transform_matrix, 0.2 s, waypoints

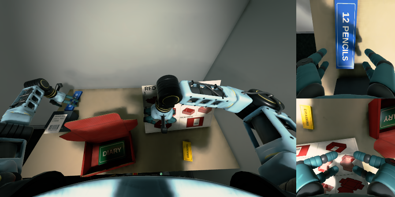R 333 -46 189, 6 5 -100, -1 100 5, 30, tips 19 -23 109, 19 23 109, -19 23 109, -19 -23 109. L 533 569 39, 19 0 -98, 1 -100 0, 89, tips 19 53 131, 19 -52 131, -19 -52 131, -19 53 131. Base. Head 0 52. Camera 129 2 617, 61 0 -79, 0 -100 0
right matrix: -0.998 -0.006 0.062 0.333 -0.003 0.999 0.048 -0.046 -0.063 0.048 -0.997 0.189; gripper: 0.030; thumb: 0.019 -0.023 0.109; index: 0.019 0.023 0.109; middle: -0.019 0.023 0.109; ring: -0.019 -0.023 0.109
left matrix: 0.981 0.012 0.192 0.533 0.013 -1.000 0.000 0.569 0.192 0.002 -0.981 0.039; gripper: 0.089; thumb: 0.019 0.053 0.131; index: 0.019 -0.052 0.131; middle: -0.019 -0.052 0.131; ring: -0.019 0.053 0.131
base: 0.000 0.000 0.000
head: 0.001 0.908

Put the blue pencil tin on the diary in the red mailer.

right matrix: -0.998 -0.006 0.063 0.333 -0.003 0.999 0.048 -0.046 -0.063 0.048 -0.997 0.189; ring: -0.019 -0.024 0.108
left matrix: 0.982 0.004 0.191 0.533 0.004 -1.000 -0.003 0.570 0.191 0.003 -0.982 0.033; gripper: 0.082; thumb: 0.019 0.048 0.131; index: 0.019 -0.047 0.131; middle: -0.019 -0.047 0.131; ring: -0.019 0.048 0.131
